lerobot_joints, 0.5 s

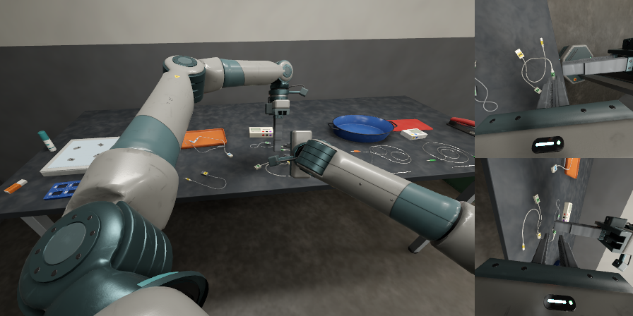R joints 81 -12 -87 85 -147 57 -30, 618 388 979, 55 64 -53, 34 40 85, 24. L joints 106 52 -115 67 127 -96 152, 618 435 967, -28 -34 -90, -58 -69 44, 7. Torso joints 651. Camera 113 69 1390, 52 60 -61, 76 -65 0
{"right_j1.pos": 80.9, "right_j2.pos": -12.1, "right_j3.pos": -87.5, "right_j4.pos": 85.0, "right_j5.pos": -147.4, "right_j6.pos": 57.2, "right_j7.pos": -29.6, "right_grip.pos": 19, "left_j1.pos": 106.2, "left_j2.pos": 51.7, "left_j3.pos": -114.5, "left_j4.pos": 66.7, "left_j5.pos": 126.5, "left_j6.pos": -95.6, "left_j7.pos": 151.6, "left_grip.pos": 5, "t1.pos": 651.4}

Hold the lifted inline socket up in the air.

{"right_j1.pos": 80.5, "right_j2.pos": -13.7, "right_j3.pos": -87.9, "right_j4.pos": 81.1, "right_j5.pos": -146.8, "right_j6.pos": 54.7, "right_j7.pos": -31.1, "right_grip.pos": 19, "left_j1.pos": 106.2, "left_j2.pos": 51.7, "left_j3.pos": -114.5, "left_j4.pos": 66.5, "left_j5.pos": 126.5, "left_j6.pos": -95.6, "left_j7.pos": 151.4, "left_grip.pos": 0, "t1.pos": 651.4}
